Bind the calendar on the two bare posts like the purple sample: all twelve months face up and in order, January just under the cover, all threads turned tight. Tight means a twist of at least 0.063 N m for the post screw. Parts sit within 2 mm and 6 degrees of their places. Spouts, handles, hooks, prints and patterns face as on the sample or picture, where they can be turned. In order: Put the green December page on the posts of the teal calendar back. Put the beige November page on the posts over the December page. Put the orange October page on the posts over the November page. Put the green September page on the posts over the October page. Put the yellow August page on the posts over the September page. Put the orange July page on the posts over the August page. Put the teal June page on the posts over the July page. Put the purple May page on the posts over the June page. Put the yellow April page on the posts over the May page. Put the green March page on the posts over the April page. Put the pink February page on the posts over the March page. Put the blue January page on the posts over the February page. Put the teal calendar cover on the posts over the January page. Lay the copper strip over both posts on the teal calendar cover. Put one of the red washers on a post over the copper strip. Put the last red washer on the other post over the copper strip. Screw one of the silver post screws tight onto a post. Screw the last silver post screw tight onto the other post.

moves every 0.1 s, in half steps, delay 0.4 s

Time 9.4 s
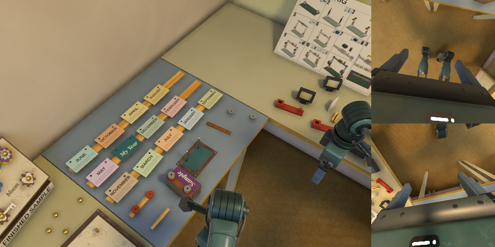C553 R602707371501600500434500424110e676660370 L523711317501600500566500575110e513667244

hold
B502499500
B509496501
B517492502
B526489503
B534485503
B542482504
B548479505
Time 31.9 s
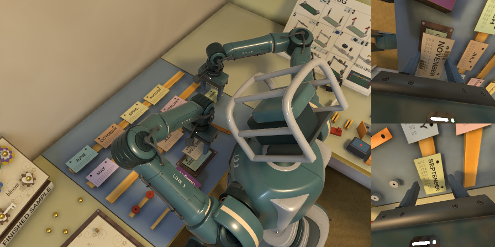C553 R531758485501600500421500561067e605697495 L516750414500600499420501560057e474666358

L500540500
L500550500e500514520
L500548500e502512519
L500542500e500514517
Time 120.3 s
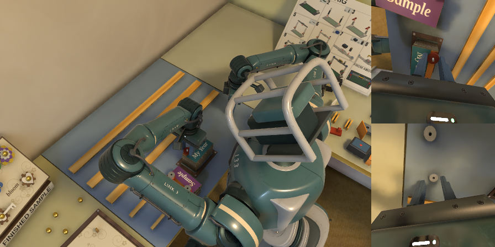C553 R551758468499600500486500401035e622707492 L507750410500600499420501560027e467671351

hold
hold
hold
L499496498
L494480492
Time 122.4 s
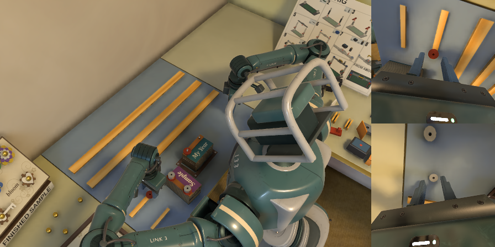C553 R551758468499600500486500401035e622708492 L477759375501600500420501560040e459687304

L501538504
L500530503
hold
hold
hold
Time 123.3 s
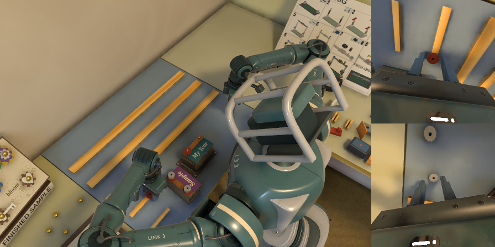C553 R551758468499600500486500401035e622708492 L477765376501600500420501560040e457689306

L500500500500500500496
hold
hold
L500476500
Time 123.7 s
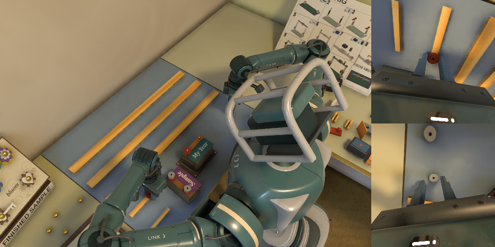C553 R551758468499600500486500401035e622708492 L477765376501600500420501560027e457689306

L504450502
L511424512e514462502
L520410523e516450521
L537416542e511446544
L550434560e510446570
L561460574e511450592
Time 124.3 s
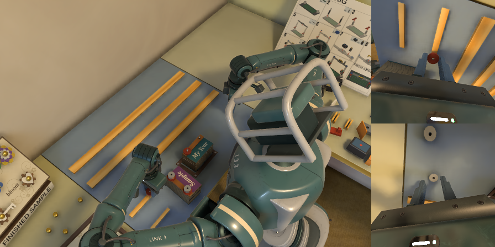C553 R551758468499600500486500401035e622708492 L478757376501600500420501560027e458687305

L569482581e515460604
L573496583e519468608
L571502584e525476609
L568504584e531482604
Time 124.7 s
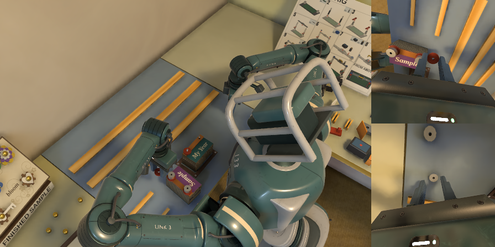C553 R551758468500600500486500401035e622707492 L486741387500600499420500560027e461676314

L571506584e537490602
L569508581e541496597
L565514576e543502590
L548522557e531508567
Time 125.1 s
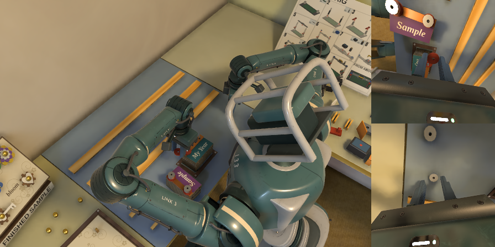C553 R551758468499600501486500401035e622707492 L501740405500600499420501560027e465668338

L525528534e517512542
L508526514e504508519
L502520503
L500514500
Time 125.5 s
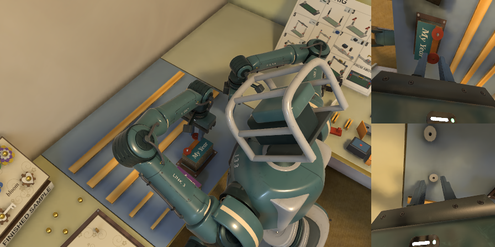C553 R551758468499600500486500401035e622708492 L515742421500600499420501560027e474667360

L499512498
L499508498
hold
hold
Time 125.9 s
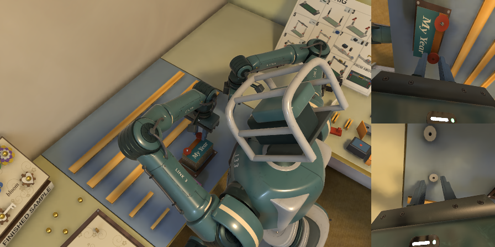C553 R551758468499600500486500401035e622707492 L518747424500600500420500560027e477669366

hold
R499512498 L500508500
R499524498 L500516500
R499530498 L500514500
R502528499 L500506500
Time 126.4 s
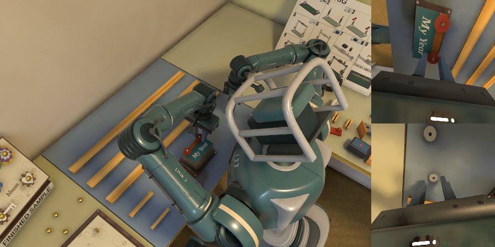C553 R551758468499600500486500401035e622707492 L518748424500600500420500560027e476670366

R502516499
R500506500
hold
hold
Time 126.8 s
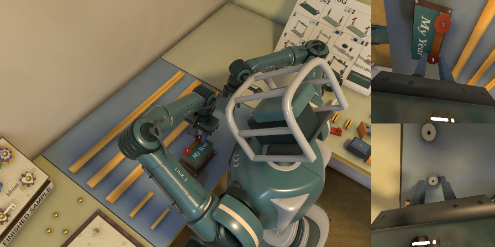C553 R551763468500600500486500401035e622709492 L517750424500600500420500560027e476670367

R500498500500500500482 L500502500500500500510
L500502500500500500505
R500500500
hold
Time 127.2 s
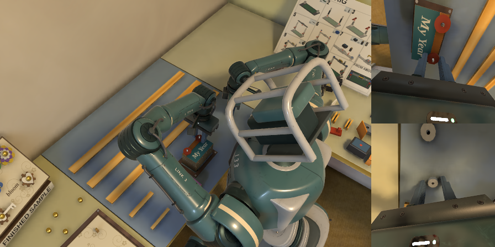C553 R551764468500600500486500401035e622709492 L517751424500600500420500560027e476670367

hold
hold
R500500500500500500494
hold
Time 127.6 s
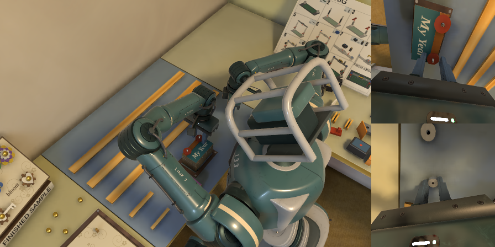C553 R551764468499600500486500401021e622709492 L517751424500600500420500560032e476670367

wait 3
R496480495500496500500 L495480494
R489460486500492500500 L485462484
R471450462500486500500 L463462460
R451450439500480500500 L440472440
R441456425500478500500e392456513 L427484427e459498406
R437464420500476500500e385454504 L427494423e463504400
R439468419500476500500e384458492 L427498423e465512401
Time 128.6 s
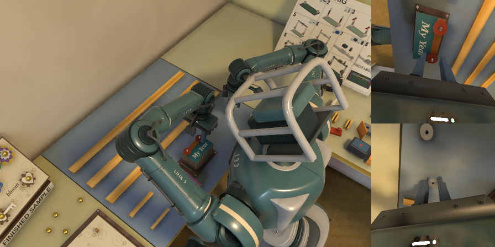C553 R549759465499600500490500401021e620708493 L515746422500600500420500560032e475669364

R437470420500478500500e385464484 L425500424e470520400
R437472420498478501500e390466473 L425500424e476526398
R437472417498476501500e392468463 L427502423e485530396
R437472417500476500500e398472457 L427502423e491534399
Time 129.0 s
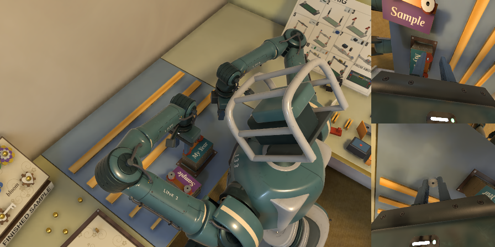C553 R537750449499600501507501400021e599699495 L500743406501600500420500560032e467668344

R437472420500476500500e402474449 L427502423e497540402
R437474420498476501500e410478443 L428508424e502544406
R442480423498478501500e421484442 L433514431e506544418
R454490439498484501500 L449522448
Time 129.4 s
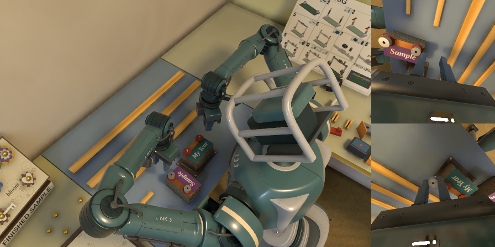C553 R523743432500600501524501403021e574692490 L484743389501600500420501560032e461674321

R466500458500488500500 L469528468
R483504480 L488520487
R495504494
R500502500498500501500 L500500500
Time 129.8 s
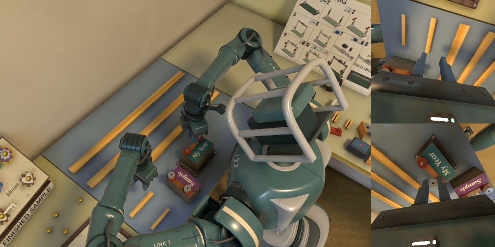C553 R510738415500600501540501408021e554687478 L469745374501600500420501560032e462683301

hold
R501502502500494500500
R501518502500464500500
R500534500500438500500
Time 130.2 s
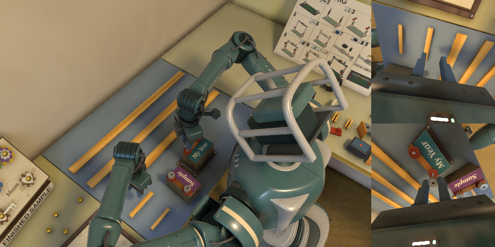C553 R507739411500600500544501410021e548687473 L467749371501600500420501560032e462688296

R500530500500454500500
R502516499
R502510499501498502500
R500508500
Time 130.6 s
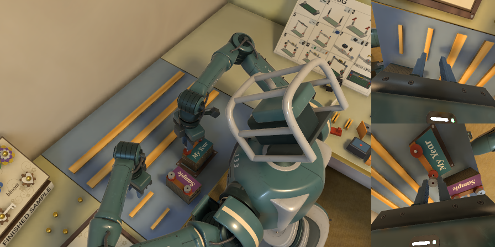C553 R507741411499600500559500419021e548689474 L467749371501600500420501560032e462688296

R500506500500500500500
hold
hold
R498504501500548500500e502486496
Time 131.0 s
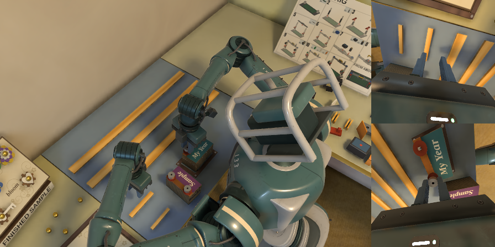C553 R507745411499600500570501429021e547693474 L467749371501600500420501560032e462687296

R498506501500596500500
R498506501500612500500
R500508500500614500500e504474492
R501508502500616500500e507470492
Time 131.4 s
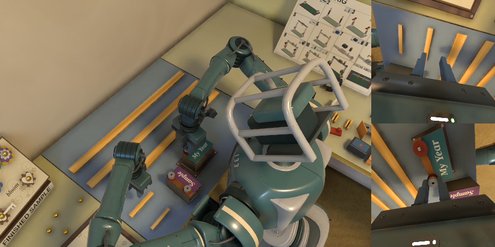C553 R507746411499600500567500426021e547693475 L467749371501600500420501560032e462687296

R501508502500618500500e507472492
R501508502499618498500e507474492
R501508502497616500500e508474491
R501508502498616501500e508472491
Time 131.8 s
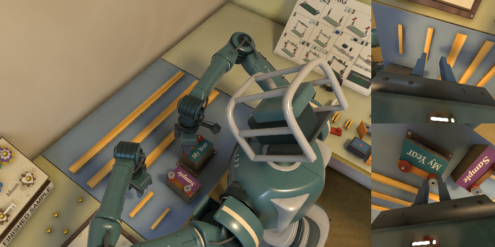C553 R507746411499600501491501400021e548688473 L467749371501600500420501560032e462687296

R501508502500616500500e507472490
R501508502500618500500e508470487
R502508503500616500500e509470486
R502508503500616500500e510468483
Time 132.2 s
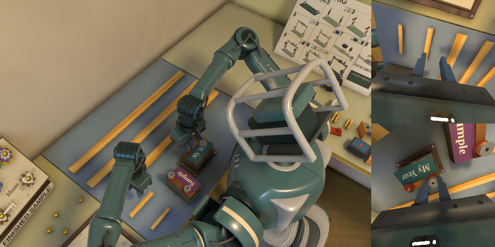C553 R507746411500600500419500442021e550681471 L467749371501600500420501560032e462688296

R501508502500616500500e508468481
R503508500500614500500e509466478
R503508500500616500500e512464476
R503508500500618500500e512464473
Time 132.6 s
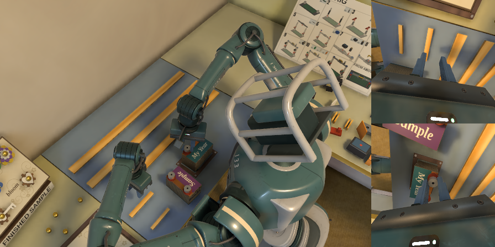C553 R507746411500600500403500524021e552675469 L467749371501600500420501560032e462688296

R503508500500618500500e510464470
R501508502500614500500e510462467
R501508502500616500500e511462462
R501508502500616500500e513462458
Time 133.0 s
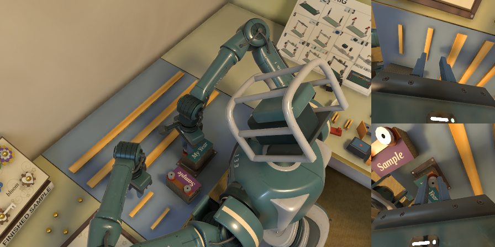C553 R507746411500600500455500589021e554667464 L467749371501600500420501560032e462688296

R501508502500616500500e512462453
R501508502500616500500e512464449
R501508502500616500500e511466444
R501506502500618500500e510468440
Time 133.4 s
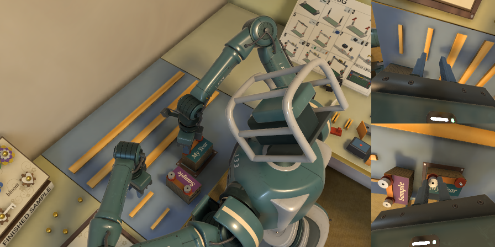C553 R507746411500600499538501593021e557659457 L467749371501600500420501560032e462688296

R501506502500618500500e507476450
R501506502500616500500e505482456
R502506503500608500500
R502506503500568500500
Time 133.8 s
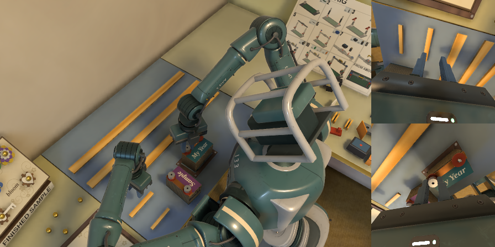C553 R507746411499600499595501532021e560651447 L467749371501600500420501560032e462688296

R501506502502526499500
hold
hold
R501504502500494500510
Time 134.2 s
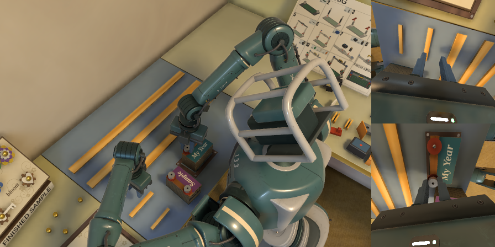C553 R507746411499600500589501455021e562646436 L467749371501600500420501560032e462688296

R501504502500480500508
R500502500502444499500
R500500497502406499500
R500500500500388500500
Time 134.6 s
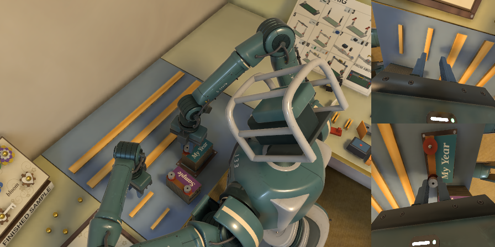C553 R507746411499600500587501451021e562646434 L467749371501600500420501560032e462688296

R500500500499384498500
R500500500500384497500
R500500500500384500500
R500500500500382500500 L500500500
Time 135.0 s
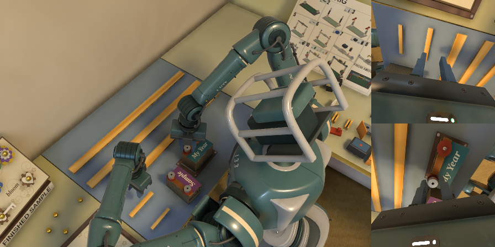C553 R507746411499600500600501499029e561648440 L467749371501600500420501560032e462688296

R501500502500386500500
R500500500500384500500
R502500499502384499500
R500500500502384499500e486534525
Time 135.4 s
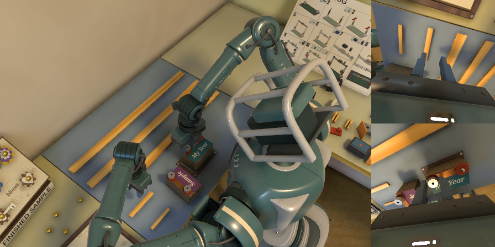C553 R507746411500600499565501576029e558656454 L467749371501600500420501560032e462688296

R498500501500384500500
R500502500500384500500 L500500500
R500502500500384500500
R500500500502386499500e489532516
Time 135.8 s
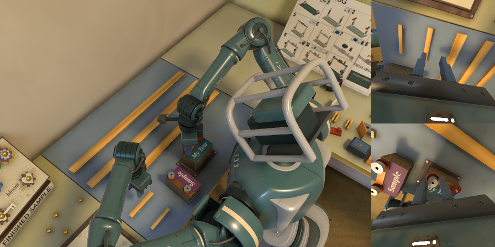C553 R507746411501600500484500599029e555665463 L467748371501600500420501560032e462688296

R500500500502384499500
R499500498500384500500
R498500501500384500500e491528512
R500500500502384499500
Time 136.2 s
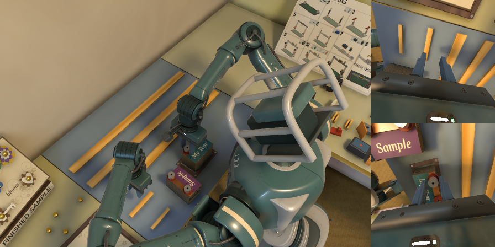C553 R507746411501600500415500552029e552673468 L467748371501600500420501560032e462687296

R499500498502386499500
R499502498502384499500
R500500500500384500500e495524506
R502500499500384500500
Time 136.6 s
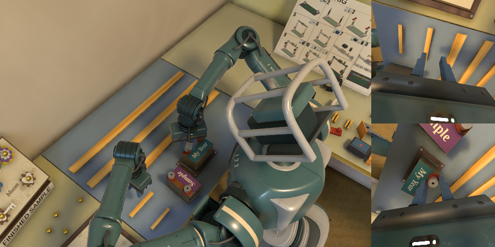C553 R507746411500600501405500469029e550680471 L467748371501600500420501560032e462687296

R499500498502384499500
R499500498502384499500
R499500498500392500500
R500500500500430500500
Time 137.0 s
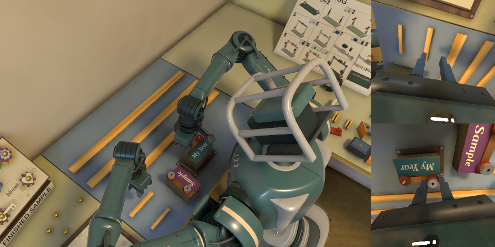C553 R507746411500600501462500407029e548686473 L467749371501600500420501560032e462687296

hold
R500500500
R500500500500500500500
hold
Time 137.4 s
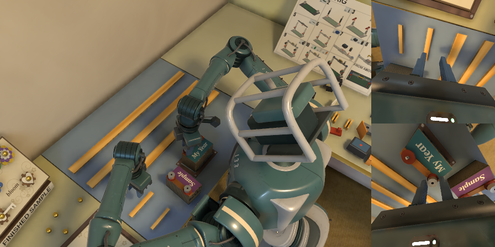C553 R507746411499600500541500409029e547692474 L467748371501600500420501560032e462688296

R500500500
R500500500500502500488
R500500500500506500500
R500500500500518500500e503488498
R500500500500556500500
R501500502500594500500
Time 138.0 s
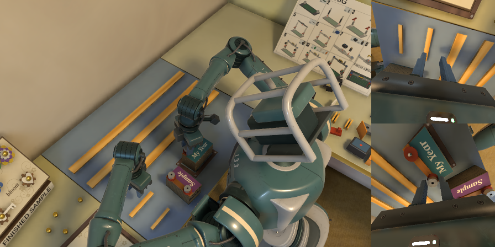C553 R507746411499600500545500411028e547693474 L467748371501600500420501560032e462688296

R501500502500612500494
R501500502500618500500e507470492
R500502500498616501500
R500502500498616501500
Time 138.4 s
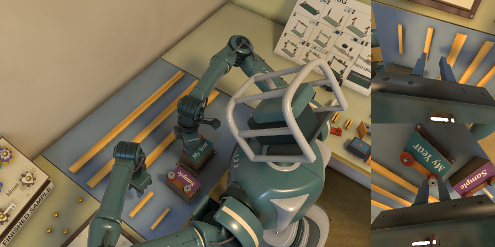C553 R507746411499600500517501401021e547691474 L467748371501600500420501560032e462688296

R501500502498616501500e508470491
R501500502498616501500
R500502500498616501500
R500502500500616500500e509466486
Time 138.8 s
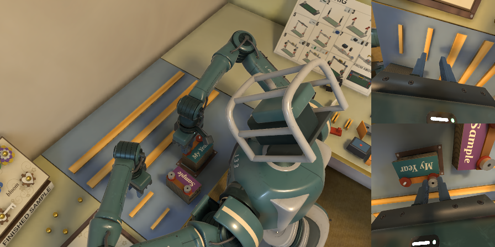C553 R507746411500600501436501423021e548686473 L467748371501600500420501560032e462688296

R500502500500616500500
R500502500498616501500
R500502500498614501500e511466484
R500502500500616500500
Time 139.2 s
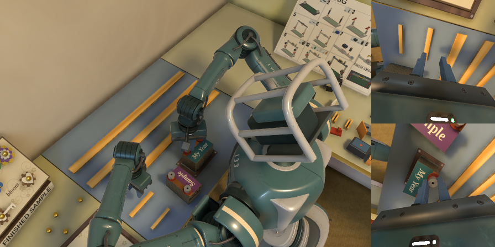C553 R507746411501600500400501499021e550680471 L467748371501600500420501560032e462688296

R502502499500616500500
R500502500501616502500e512462473
R500502500500616500500
R500502500500616500500
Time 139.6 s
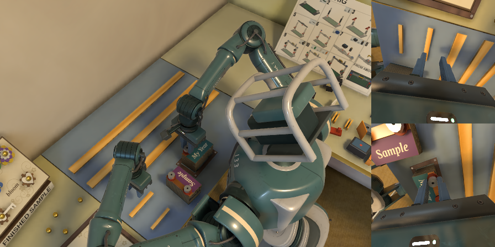C553 R507746411501600499435501576021e552672467 L467748371501600500420501560032e462687296

R498502501501616502500e516458461
R498502501501616502500
R500502503501616502500
R500502503501616502500
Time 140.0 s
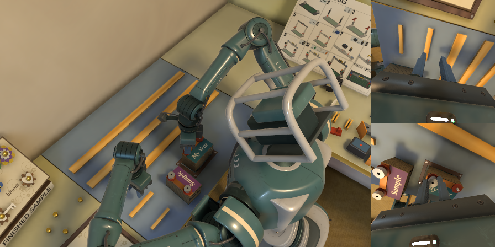C553 R507746411501600499515501599021e555664462 L467748371501600500420501560032e462687296

R500502503501616502500e514460445
R500502503500616500500
R500502503500616503500
R500502503501608502500
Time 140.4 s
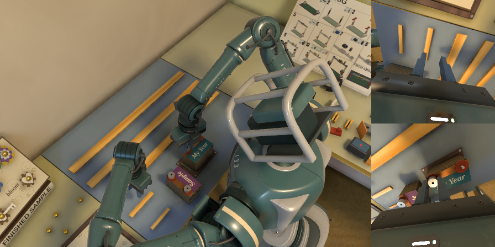C553 R507746411500600499585500552021e558656453 L467748371501600500420501560032e462688296

R500502503501568502500
hold
hold
hold
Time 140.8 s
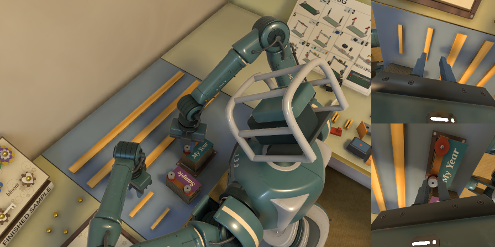C553 R507746410499600499595500469021e560649441 L467748371501600500420501560032e462687296

R500502503501492502510
R498500501500480500508
R500500497500442500500
R500500497500404500500
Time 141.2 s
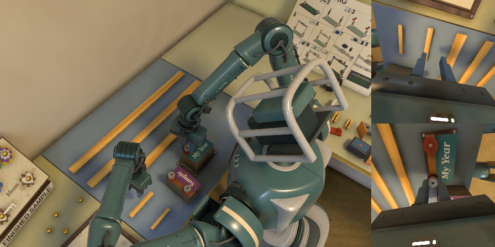C553 R507746410500600499587500450020e561647436 L467748371501600500420501560032e462687296

R502500499502388499500
R500500500502384499500
R500500500500382500500
R501500502500384500500
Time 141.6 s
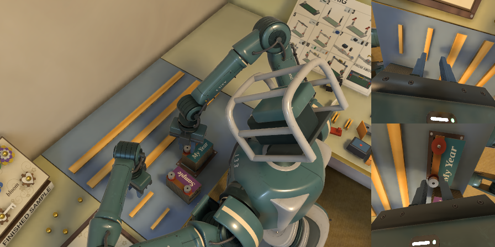C553 R507746411499600500598500479028e561648440 L467748371501600500420501560032e462687296

R503500500500384500500
R502500499502384499500
R500500500502384499500e487536532
R498500501500384500500
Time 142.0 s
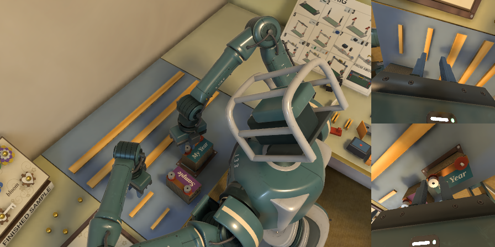C553 R507746411500600499579501561028e558655452 L467748371501600500420501560032e462687296

R500500500499384498500
R500500500502384499500
R500500500502384499500e489532518
R500500500500382500500
